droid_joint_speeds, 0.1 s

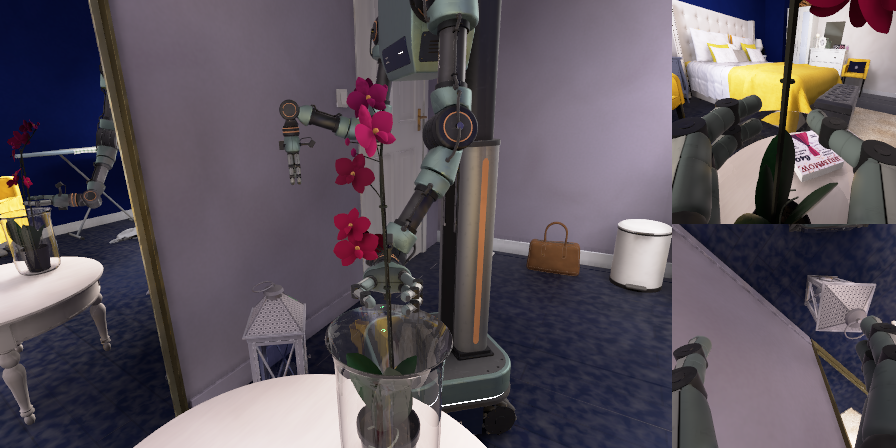R joints 4 0 106 0 -110 -90, 433 -237 854, 0 0 -100, 0 100 0, 126, tips 0 -75 146, 12 74 147, -12 74 147. L joints -1 14 38 84 74 56, 324 602 770, 25 96 8, 97 -25 0, 39, tips 0 29 145, 12 -27 147, -12 -27 147. Torso joints 777. Camera 471 1129 1060, -13 -95 -28, -99 15 -5

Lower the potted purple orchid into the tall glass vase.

[0.00, 0.00, 0.00, 0.00, 0.00, 0.00, 0.00, 0.000, 0.000, 0.000, 0.000, 0.000, 0.000, 0.000, 0.000, 0.000, -0.16, -0.13, 0.31, -0.02, 0.11, -0.17, 0.48, 0.000, 0.000, 0.000, 0.000, 0.000, 0.000, 0.000, 0.000, 0.000, 0.000]
